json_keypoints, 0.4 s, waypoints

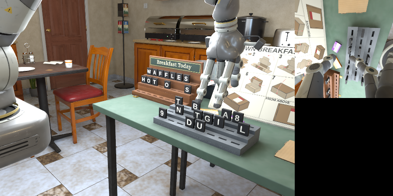R 641 -288 165, 33 -2 -95, -94 6 -33, 42, tips 0 -38 183, 30 125 157, 0 28 182, -30 123 159. Base. Camera -73 -571 340, 72 63 -29, 66 -75 1
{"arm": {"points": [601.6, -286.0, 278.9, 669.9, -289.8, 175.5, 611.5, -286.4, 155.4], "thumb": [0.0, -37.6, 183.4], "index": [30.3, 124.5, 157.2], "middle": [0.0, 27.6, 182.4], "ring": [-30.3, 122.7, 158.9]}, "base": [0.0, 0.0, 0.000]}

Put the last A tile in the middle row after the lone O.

{"arm": {"points": [602.3, -285.8, 224.5, 661.4, -289.1, 118.0, 621.2, -286.7, 104.2], "thumb": [0.0, -23.7, 176.3], "index": [30.3, 124.8, 157.3], "middle": [0.0, 21.8, 178.1], "ring": [-30.3, 126.0, 155.6]}}
